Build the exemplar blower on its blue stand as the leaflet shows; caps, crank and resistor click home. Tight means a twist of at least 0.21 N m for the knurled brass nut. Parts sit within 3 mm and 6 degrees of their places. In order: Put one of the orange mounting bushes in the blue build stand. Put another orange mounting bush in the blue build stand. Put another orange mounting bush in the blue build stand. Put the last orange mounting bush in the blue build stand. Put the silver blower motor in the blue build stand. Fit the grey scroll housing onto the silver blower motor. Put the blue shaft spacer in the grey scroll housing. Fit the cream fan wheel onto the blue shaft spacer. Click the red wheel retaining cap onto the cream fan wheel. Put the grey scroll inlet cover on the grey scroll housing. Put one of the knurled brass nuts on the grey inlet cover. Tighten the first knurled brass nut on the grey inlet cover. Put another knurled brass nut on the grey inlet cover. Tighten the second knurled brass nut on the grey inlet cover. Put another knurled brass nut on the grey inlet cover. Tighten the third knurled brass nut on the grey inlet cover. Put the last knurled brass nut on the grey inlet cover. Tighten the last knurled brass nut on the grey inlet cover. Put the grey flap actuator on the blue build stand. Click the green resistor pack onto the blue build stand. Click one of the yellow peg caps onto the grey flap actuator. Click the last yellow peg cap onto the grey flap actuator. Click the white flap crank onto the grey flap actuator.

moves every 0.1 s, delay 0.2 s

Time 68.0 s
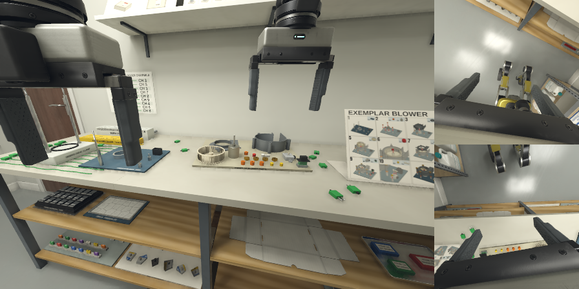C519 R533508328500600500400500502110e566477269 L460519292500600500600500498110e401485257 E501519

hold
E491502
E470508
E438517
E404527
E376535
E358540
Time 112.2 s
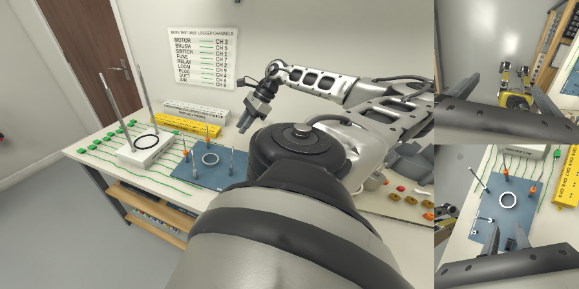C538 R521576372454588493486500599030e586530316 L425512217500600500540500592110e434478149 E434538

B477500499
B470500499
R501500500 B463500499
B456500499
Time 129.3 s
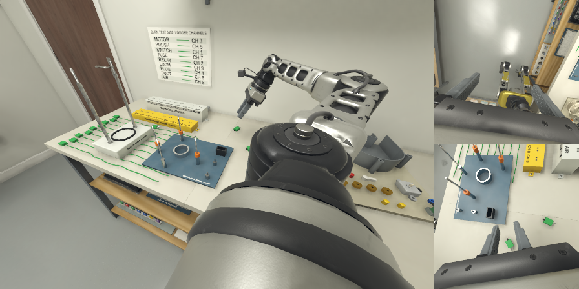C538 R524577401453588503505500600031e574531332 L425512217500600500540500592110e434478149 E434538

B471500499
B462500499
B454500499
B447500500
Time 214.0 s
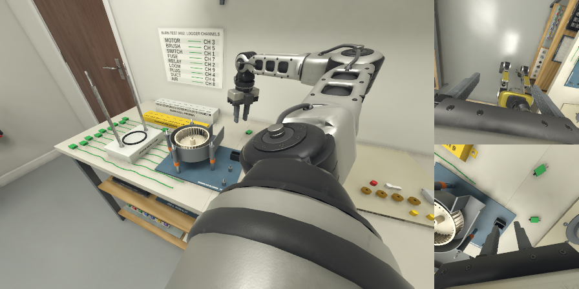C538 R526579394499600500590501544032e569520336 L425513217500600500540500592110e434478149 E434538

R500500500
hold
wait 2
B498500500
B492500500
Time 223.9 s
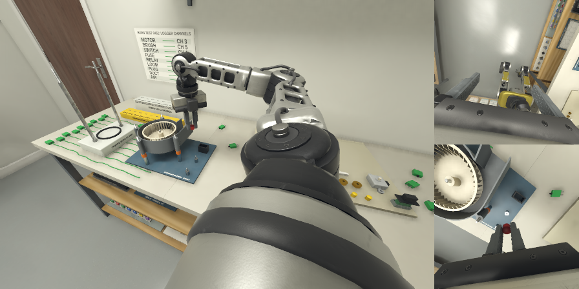C538 R476578377500600499590500544017e543533352 L425513217500600500540500592110e434478149 E434538

B552500501
B546500500
B539500500
B530500500
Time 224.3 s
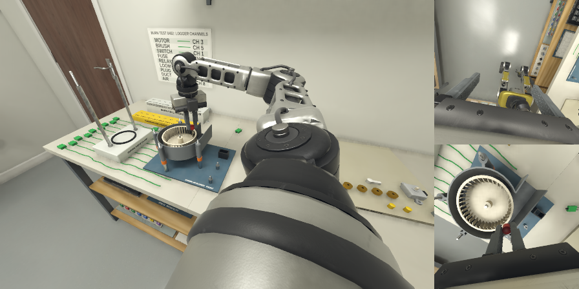C538 R476578377500600499590500544017e545533351 L425513217500600500540500592110e436478148 E434538

B522500501
B514500500
hold
hold
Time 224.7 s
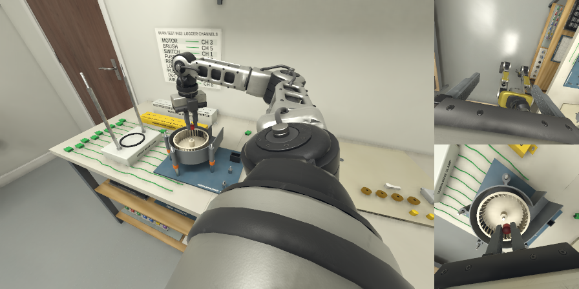C538 R476578377500600499590500544017e544533351 L425513217500600500540500592110e435478148 E434538

hold
hold
hold
hold
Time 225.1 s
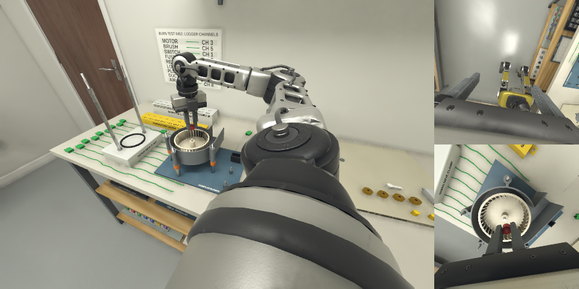C538 R476578377500600499590500545017e543533352 L425513217500600500540500592110e434478149 E434538

hold
R500510494
R500519489501499500500
R501520491
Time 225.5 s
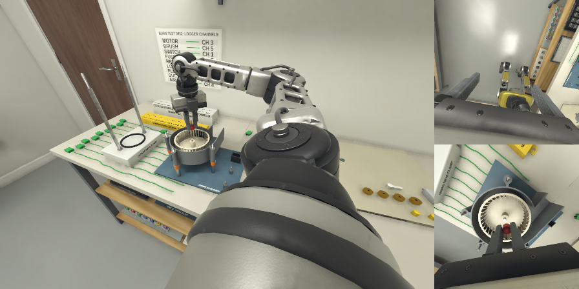C538 R476578377500600499590500544017e543533352 L425513217500600500540500592110e434478149 E434538

R501516497
R500509500
hold
R500500500
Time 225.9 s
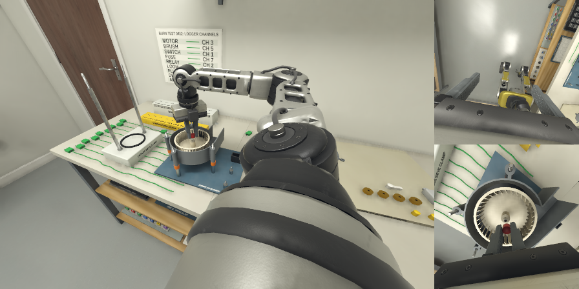C538 R476585374500600500589500545017e545532351 L425513217500600500540500592110e434478149 E434538

hold
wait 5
R499502504
R497505507
R497506506
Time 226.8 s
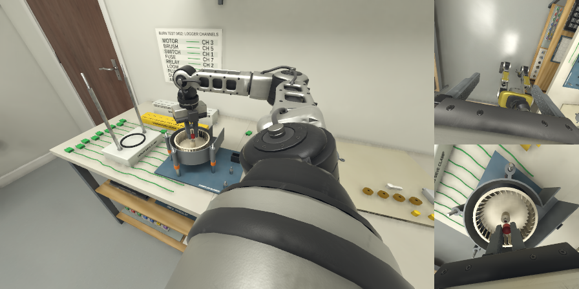C538 R476586374500600500589500545017e545532351 L425513217500600500540500592110e434478149 E434538

R499505502
R500504500
R500504500
R500504500
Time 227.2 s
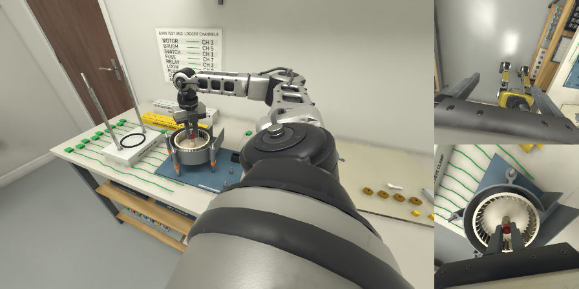C538 R476588376500600500589500545017e544533352 L425513217500600500540500592110e434478149 E434538

R500505500
hold
hold
hold
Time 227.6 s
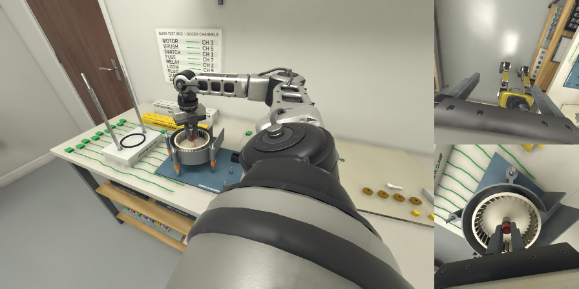C538 R475589376500600500589500545017e544533352 L425513217500600500540500592110e434478149 E434538

R501504500
R501508500
R501510501
R501512501
R501516501
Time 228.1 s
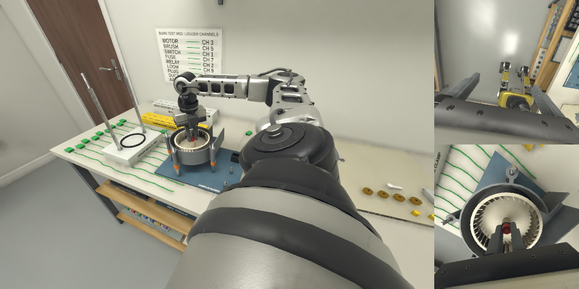C538 R476591376499600500589500545017e544534352 L425513217500600500540500592110e434478149 E434538

R501519500
hold
R501519501
hold
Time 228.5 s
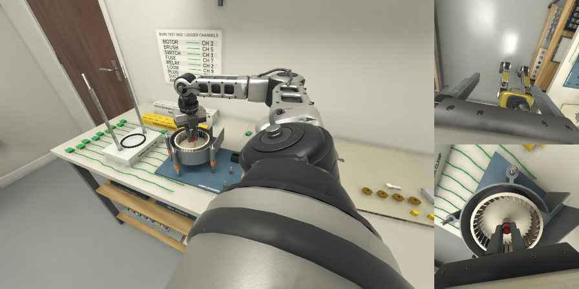C538 R475591377499600501589501545017e543534353 L425514217500600501540499592110e433479150 E434538

hold
R502514500
R502509500
R501504500
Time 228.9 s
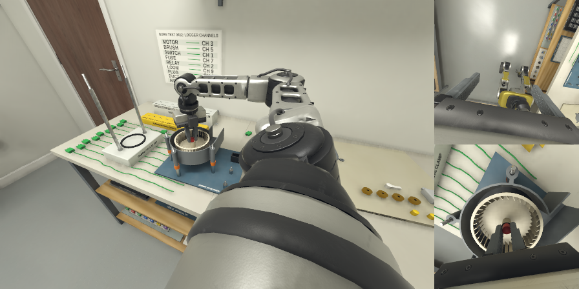C538 R475591377499600501589501545017e543534353 L425514217500600501540499592110e433479150 E434538

R501499500
R501498500
hold
R501498500
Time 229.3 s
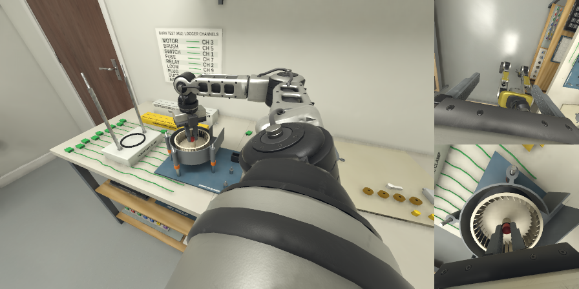C538 R476591376500600500589500545017e544534351 L425513217500600500540500592110e434478149 E434538

hold
hold
R500499500500500500511
R500498500
R500491500
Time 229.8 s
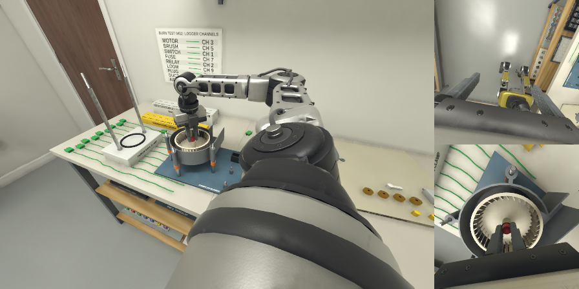C538 R476591376500600500589500545017e544534351 L425513217500600500540500592110e434478149 E434538

R503485500
R519484501
R537487503
R549492503499501500500
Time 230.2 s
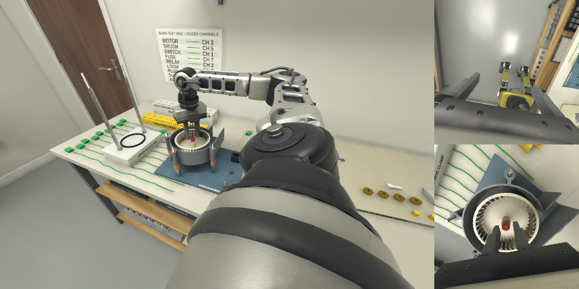C538 R477587376500600500589500545028e544533351 L425513217500600500540500592110e434478149 E434538

R553496503
R553498504500501500500e537481475
R553498504e532485475
R553498504500501500500e530486473
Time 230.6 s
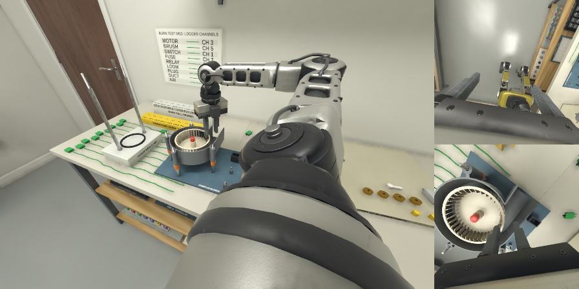C538 R498583378500600500590500545028e559524344 L425513217500600500540500592110e434478149 E434538

R554498504e526485473
R554497504500501499500e524489473
R553497504500501499500
R553498504
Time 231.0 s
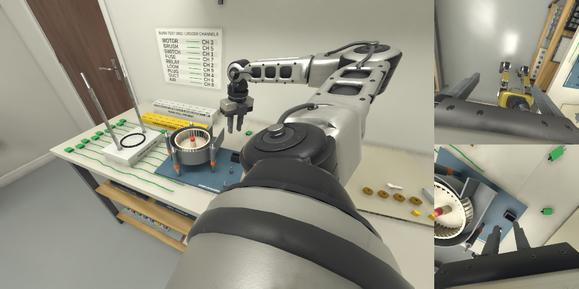C538 R517583379499600500590501544028e572518333 L425513217500600500540500592110e434478149 E434538

R553498504500501500500
R553498504
R553497504500501500500e512500481
R553497504e511503483
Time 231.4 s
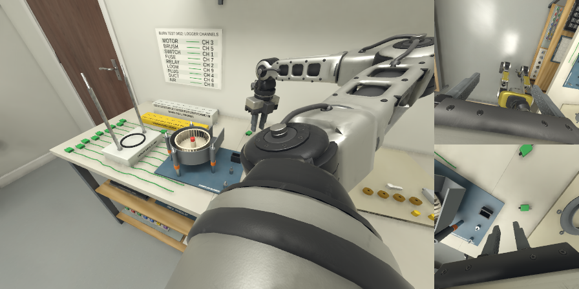C538 R543581381500600500591500542028e580515322 L425513217500600500540500592110e434478149 E434538

R553498504500501499500e509503485
R554498504500502499500e506502490
R553497504e505504492
R553497504
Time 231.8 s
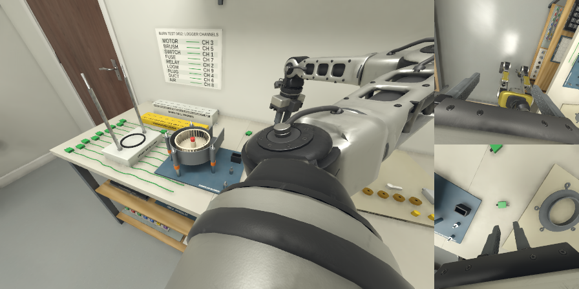C538 R565580383500600500591500541028e585515315 L425513217500600500540500592110e434478149 E434538

R553498504500501500500
R551498504
R546498504
R537498503
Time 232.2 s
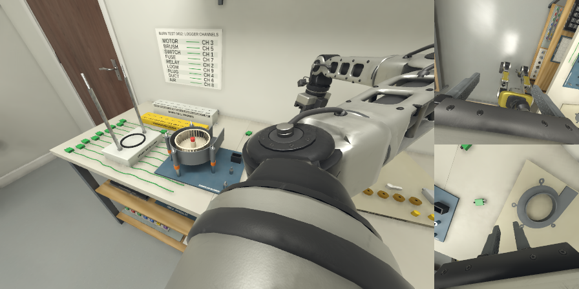C538 R588579384499600500592501539028e586517312 L425513217500600500540500592110e434478149 E434538

R528499502
R516499501500501499500
hold
hold
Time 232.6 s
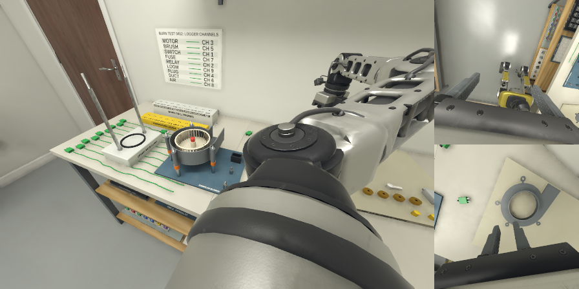C538 R603579385499600500592501539028e585519315 L425513217500600500540500592110e434478149 E434538

hold
R502519500500500500496
R504538500500499500500
R505548501e501527502
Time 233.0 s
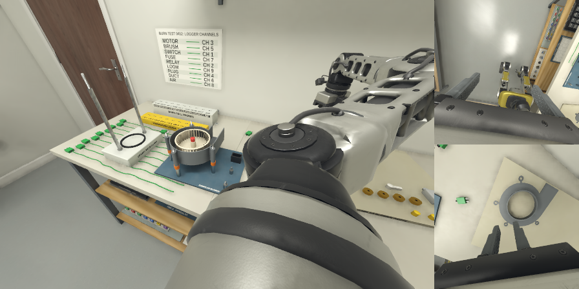C538 R603579385500600500592500538028e585519316 L425513217500600500540500592110e434479149 E434538

R505546501
R504541501500499500500
R504535500
R502527500
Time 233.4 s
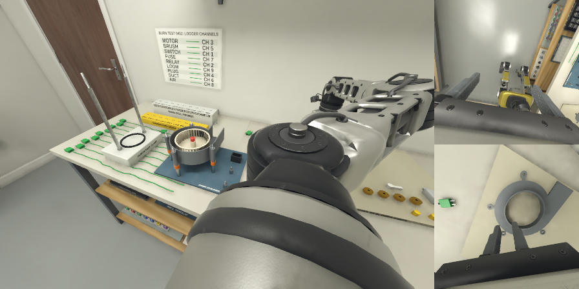C538 R605598386500600500592500539024e585528318 L425513217500600500540500592110e434478149 E434538

R501518500
R500509500
hold
hold
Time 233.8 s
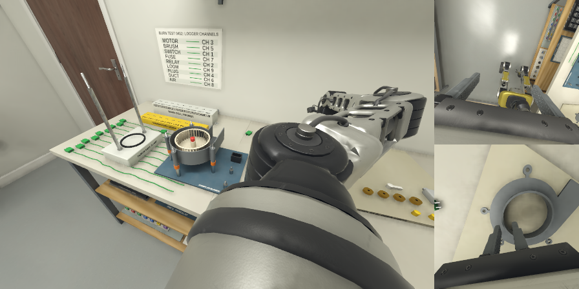C538 R606609385500600500592500540024e584535320 L425513217500600500540500592110e434478149 E434538

hold
R496511499
R493521499
R494520499
R498512500
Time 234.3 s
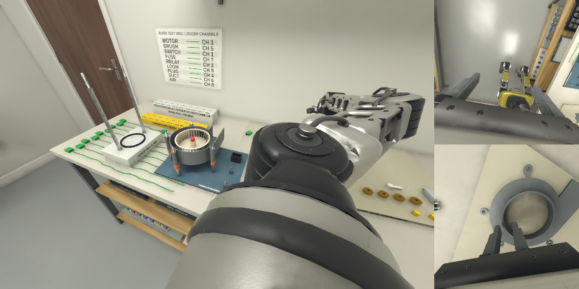C538 R606610385500600500592500540024e584536320 L425513217500600500540500592110e434478149 E434538

R500505500
hold
hold
R500500500500501500476
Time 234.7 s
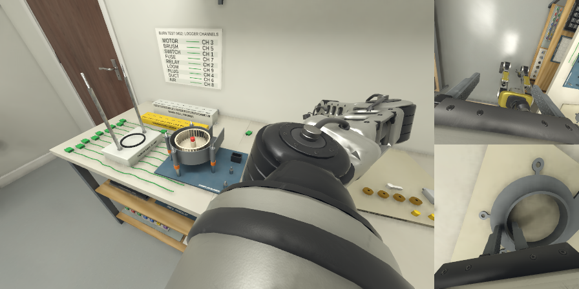C538 R604616385500600500592500540024e583539320 L425513217500600500540500592110e434478149 E434538

hold
hold
hold
hold
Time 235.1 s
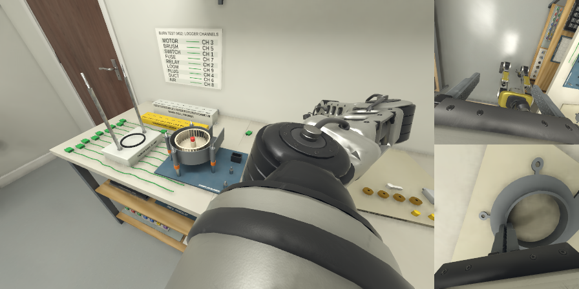C538 R604617385500600500592500539004e583539320 L425513217500600500540500592110e434478149 E434538

hold
R500497500
R500484500
R500468500
R500455499
R500448499e505476491
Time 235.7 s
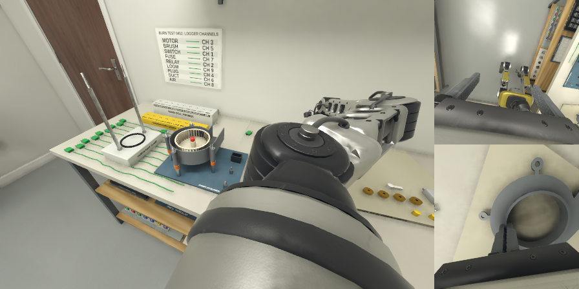C538 R604612385500600500592500539004e584537320 L425513217500600500540500592110e434478149 E434538

R499446500
R496448500
R483454499
R469463498
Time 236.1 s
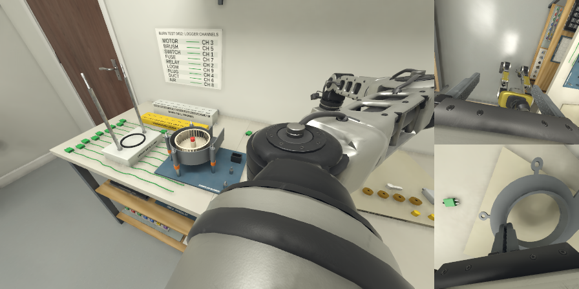C538 R604590385500600500592500539004e586527316 L425513217500600500540500592110e434478149 E434538

R457478496
R450491495500501500500
R447498496e501496495
R446500496500501501500e499497500
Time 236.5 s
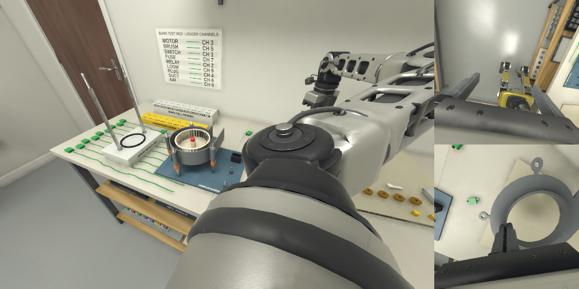C538 R590577384500600500592500539004e586517313 L425513217500600500540500592110e434478149 E434538

R446501496500501501500e497496504
R446500496500501500500e495495507
R446500496500501500500
R446500496
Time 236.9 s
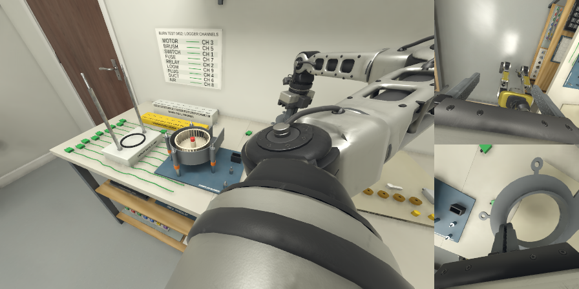C538 R567577382500600500593500538004e585514313 L425513217500600500540500592110e434478149 E434538

R446500496500501500500
R446500496
R446500495500501501500e486503522
R446500495500501501500e485506523
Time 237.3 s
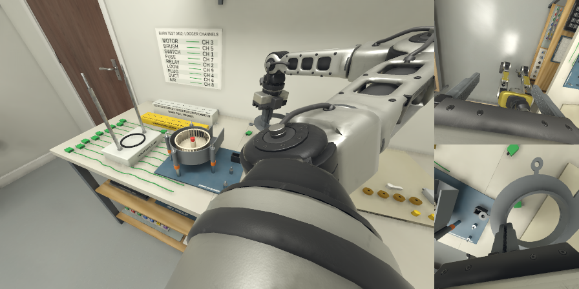C538 R544577380501600500593499536004e582512319 L425513217500600500540500592110e434478149 E434538

R447500496e481507526
R447500496500501500500e478510528
R446500496e475513529
R446500496500501500500e472515529
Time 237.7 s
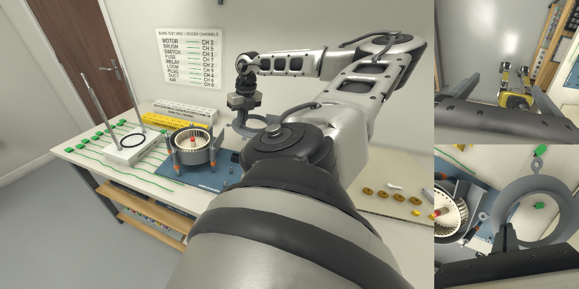C538 R524577379500600500594500535004e575514329 L425513217500600500540500592110e434478149 E434538

R446500496e469520529
R446500495500501500500
R446499495
R447500496500501500500
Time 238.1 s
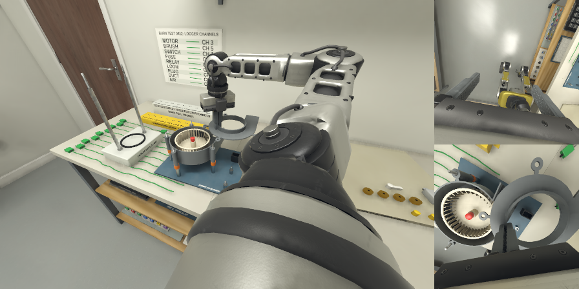C538 R498577377500600500594500534004e563521341 L425513217500600500540500592110e434478149 E434538

R449500496
R453500496
R461499497501501500500
R471500498
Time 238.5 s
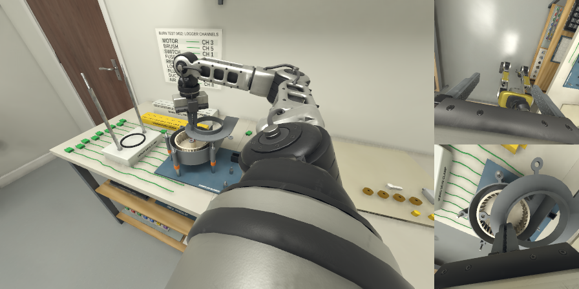C538 R478577375500600500594500533004e545532351 L425513217500600500540500592110e434478149 E434538

R484500499
hold
R500499500
hold
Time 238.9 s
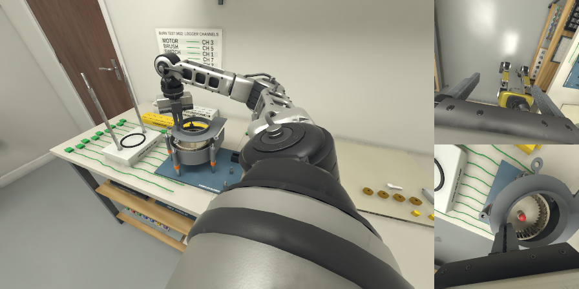C538 R465577374500600500595499532004e533538354 L425513217500600500540500592110e434478149 E434538

hold
hold
R501500500
hold
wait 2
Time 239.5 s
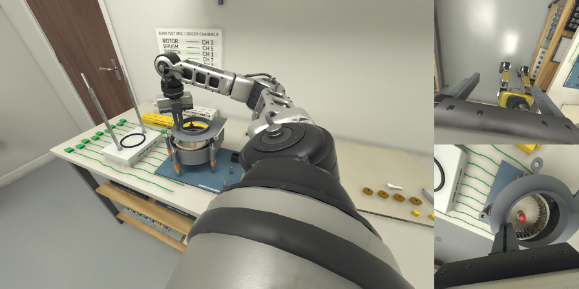C538 R465577374500600500595500532004e533538354 L425513217500600500540500592110e434478149 E434538

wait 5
R497502497
R494503494
R493504493
R493505494499501499500
R495505496
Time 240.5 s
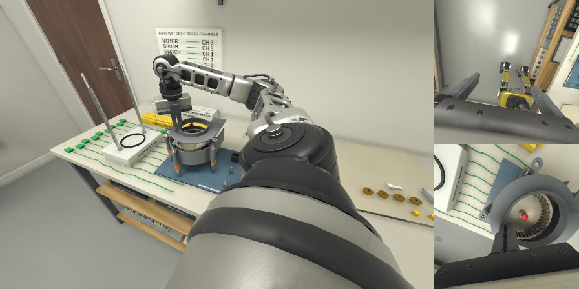C538 R464578372500600500595500532004e532539354 L425513217500600500540500592110e434478149 E434538

R498505499500500500500
R500506500
R501508500
R501512500
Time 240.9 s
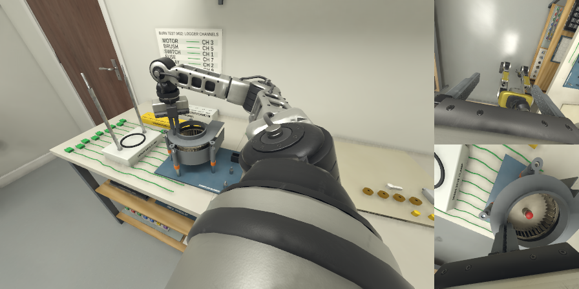C538 R462580371500600500595500531004e530540354 L425513217500600500540500592110e434478149 E434538

R500514500
R500510500
hold
hold
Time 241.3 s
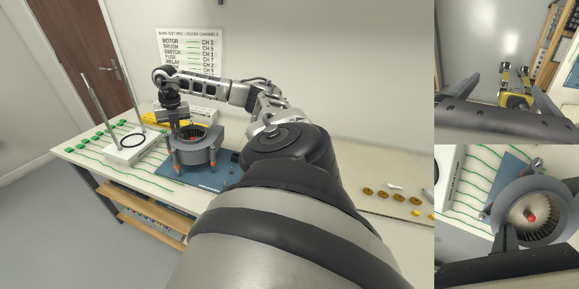C538 R462586371500600500595500531004e531540354 L425513217500600500540500592110e434478149 E434538

R501500500500500500511
hold
R500500500
hold
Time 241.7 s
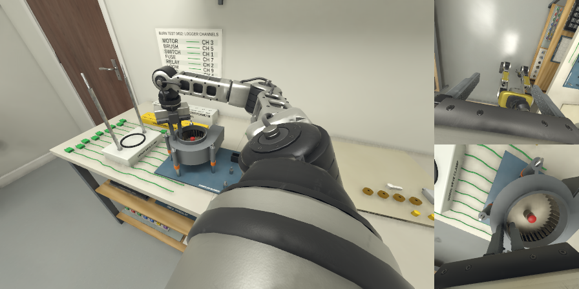C538 R463586371500600500595500531015e532540354 L425513217500600500540500592110e434478149 E434538

R500498500
R501490500
R505482500500499500500
R523485501500493500500
R543493502500487500500
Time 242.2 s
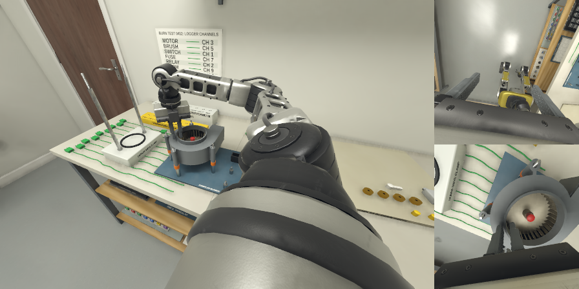C538 R463583371500600500595500532015e532540354 L425513217500600500540500592110e434478149 E434538

R554498503500485500500
R555499503500484500500
R554499503499484500500e545469477
R554498503499484500500
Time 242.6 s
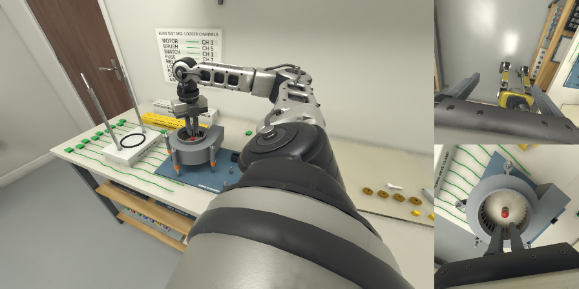C538 R478580372500600500589500545015e546532351 L425513217500600500540500592110e434478149 E434538

R554499503500484500500
R554499503500484500500
R553499503500484500500
R554498503500484500500
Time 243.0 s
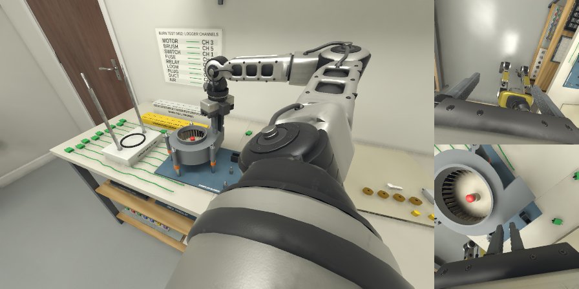C538 R501580373500600500576500565015e564519340 L425513217500600500540500592110e434478149 E434538

R554499503500484499500e524491470
R553499503500484500500e522496471
R551499503500484500500e519498473
R548498502500486500500e515499477
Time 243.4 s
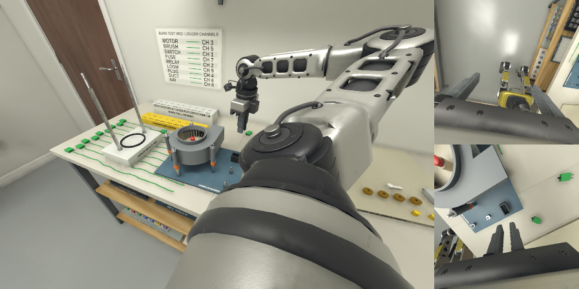C538 R524579374500600500559500581015e576512326 L425513217500600500540500592110e434478149 E434538

R538499502500489499500e511500482
R527500502500492499500
R514500501500495499500
R505499500500498500500
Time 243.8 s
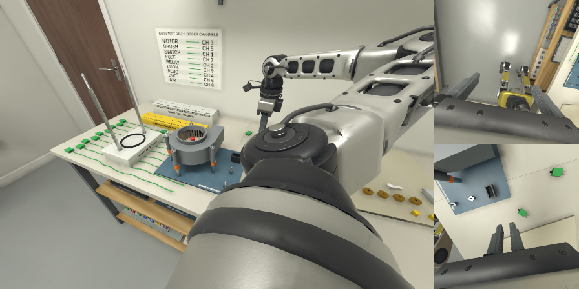C538 R545579375500600500541500591015e583511316 L425513217500600500540500592110e434478149 E434538

hold
hold
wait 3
R499500500
hold
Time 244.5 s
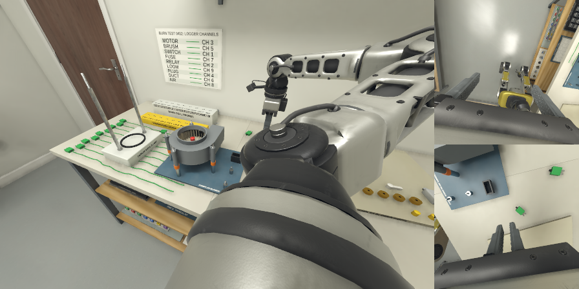C538 R547578376500600500538500593015e584511315 L425513217500600500540500592110e434478149 E434538

hold
hold
B498500500
B492500500
B484500499
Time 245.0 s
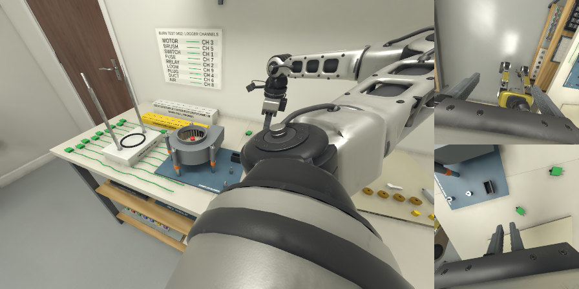C538 R547578376500600500538500593015e584511315 L425513217500600500540500592110e434478149 E434538

B475500499
R501500500 B466500499
B459500499
B452500498
